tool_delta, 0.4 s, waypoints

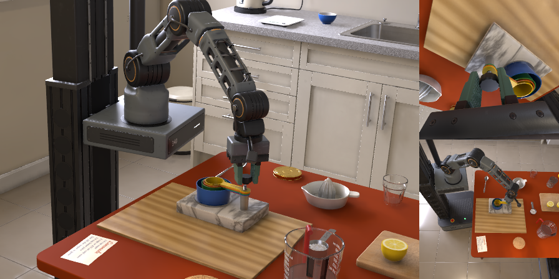R 118 689 1605, 1 100 0, -98 1 -22, 30. Base. Camera 818, 1 35 94, 100 -4 0

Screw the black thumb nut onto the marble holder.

R495500507500500500471 B500500500
